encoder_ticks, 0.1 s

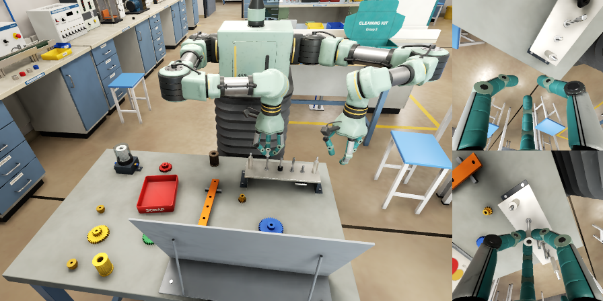R joints 91 3 -91 105 -124 108 127, 389 71 144, 1 0 -100, -49 87 0, 13, tips 0 -12 146, 13 8 147, -14 8 147. L joints 96 61 -94 121 -122 109 -96, 413 302 163, 0 0 -100, -50 -86 0, 38, tips 0 27 146, 23 -13 146, -24 -14 147. Torso joints 356. Base. Camera 1098 45 687, -78 -13 -61, -14 99 -3
3089,2088,1011,3238,640,3274,3496,13,0,-12,146,13,8,147,-14,8,147,3144,2747,981,3420,662,3292,952,38,0,27,146,23,-13,146,-24,-14,147,356,0,0,2048

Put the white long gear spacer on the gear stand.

3083,2088,1007,3239,635,3270,3498,0,0,-5,143,-1,2,140,-2,4,141,3144,2747,981,3420,662,3292,951,38,0,26,146,23,-13,146,-24,-13,146,356,0,0,2048
